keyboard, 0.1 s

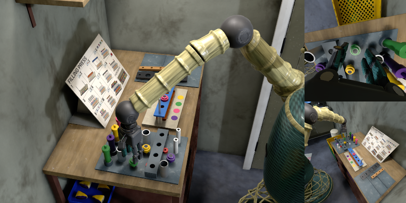R -117 1049 873, 1 100 -1, -78 1 63, 48. Camera 1140, -2 66 75, 100 3 0

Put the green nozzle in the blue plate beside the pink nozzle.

> f10
